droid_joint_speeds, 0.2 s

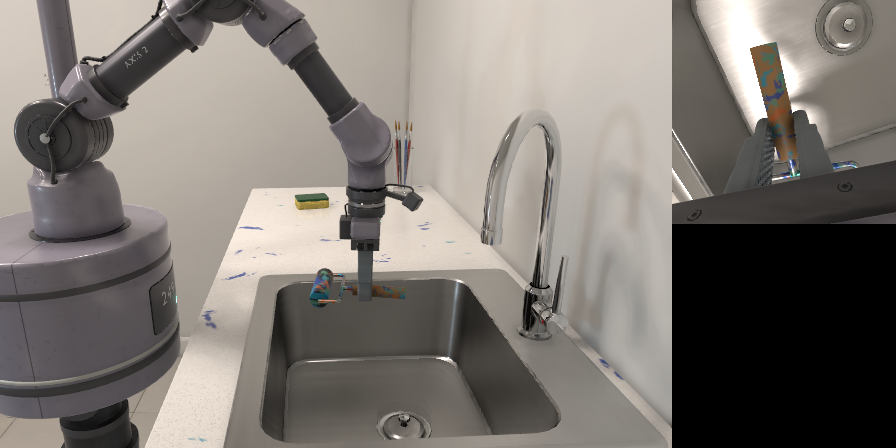R joints 4 46 97 -10 43 -8, 518 -28 939, -1 1 -100, -14 -99 -1, 20. Torso joints 220. Camera 421 -885 1331, 5 95 -30, 100 -6 -1

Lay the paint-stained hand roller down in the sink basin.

[0.17, 0.52, -0.20, 0.10, -0.39, -0.31, 1.00, 0.000]
